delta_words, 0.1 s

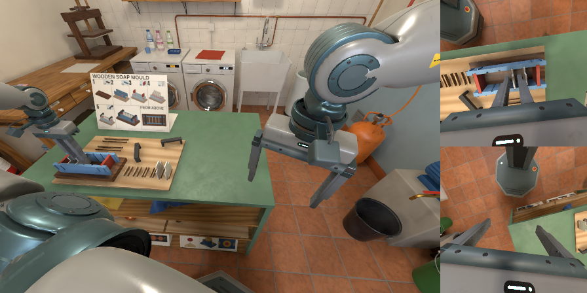R 138 320 195, 0 100 0, -88 0 47, 128. L -580 494 443, 0 100 0, -100 0 6, 22. Camera 1438, 0 70 71, 100 0 0

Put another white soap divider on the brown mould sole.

R right 0 L right 1 up 12 near 1 tipaway 0
